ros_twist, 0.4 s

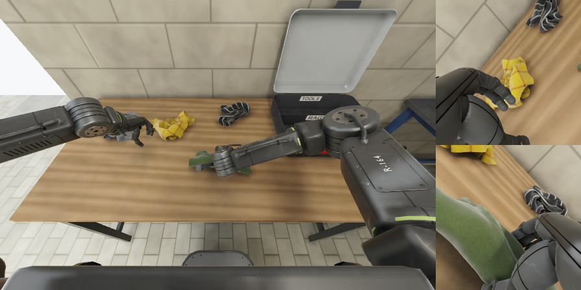R 476 -6 48, 6 0 -100, 100 2 6, 51, tips 17 9 105, 17 73 106, 3 72 105, -10 72 102, -23 69 92. L 486 251 182, 0 0 -100, -97 26 0, 40, tips 12 -13 104, 20 -65 105, 5 -65 105, -8 -34 56, -18 -33 50. Base. Head 0 52. Camera 129 1 603, 61 0 -79, 0 -100 0

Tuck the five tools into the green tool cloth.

right_twist: {linear: {x: 0.000, y: 0.001, z: 0.004}, angular: {x: 0.00, y: 0.00, z: 0.00}}
right_gripper: {position: 0.037}
right_thumb: {thumb_x: 0.000, thumb_y: 0.000, thumb_z: 0.000}
right_index: {index_x: 0.000, index_y: 0.000, index_z: 0.000}
right_middle: {middle_x: 0.000, middle_y: 0.000, middle_z: 0.000}
right_ring: {ring_x: 0.000, ring_y: 0.000, ring_z: 0.000}
right_little: {little_x: 0.001, little_y: -0.006, little_z: -0.001}
left_twist: {linear: {x: 0.000, y: 0.000, z: 0.000}, angular: {x: 0.00, y: 0.00, z: 0.00}}
left_gripper: {position: 0.040}
left_thumb: {thumb_x: 0.000, thumb_y: 0.000, thumb_z: 0.000}
left_index: {index_x: 0.000, index_y: 0.000, index_z: 0.000}
left_middle: {middle_x: 0.000, middle_y: 0.000, middle_z: 0.000}
left_ring: {ring_x: 0.000, ring_y: 0.000, ring_z: 0.000}
left_little: {little_x: 0.000, little_y: 0.000, little_z: 0.000}
cmd_vel: {linear: {x: 0.000, y: 0.000}, angular: {z: 0.000}}
head: {pan: 0.00, tilt: 0.00}
